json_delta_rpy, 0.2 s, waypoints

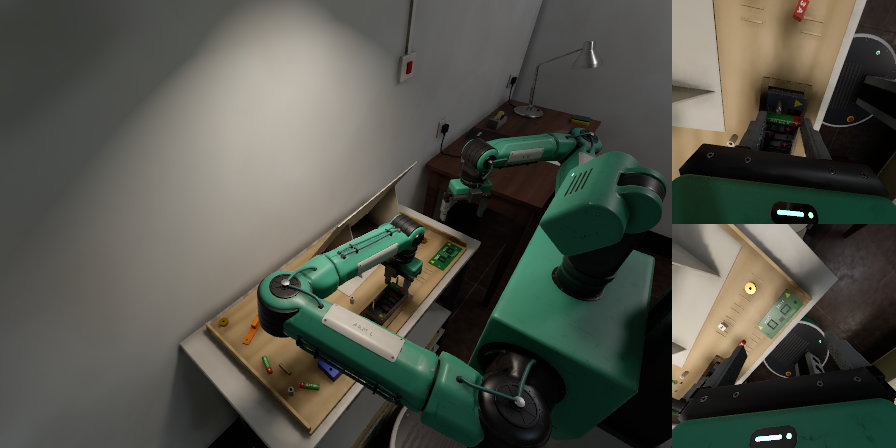R 355 -330 196, 1 0 -100, -68 -73 -1, 110. L 408 -50 86, 1 0 -100, -100 6 -1, 48. Camera 137 567 882, 47 -59 -65, -79 -62 -1

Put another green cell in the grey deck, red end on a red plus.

{"right": {"position": {"x": 0.2, "y": 0.0, "z": -0.1}}, "left": {"position": {"x": 0.9, "y": 0.5, "z": -8.3}, "rotation": {"roll": 0.0, "pitch": 0.0, "yaw": 0.1}, "grip": 0.39}}
